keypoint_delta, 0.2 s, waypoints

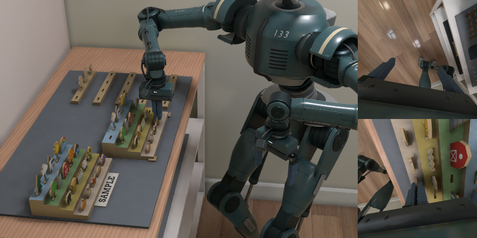R -98 1069 1737, 0 100 1, -99 0 16, 4. L 239 999 1320, 0 100 0, -64 0 77, 110. Base. Camera 1129, -1 53 85, 100 2 0

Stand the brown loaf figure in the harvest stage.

R500506500495499500504499499
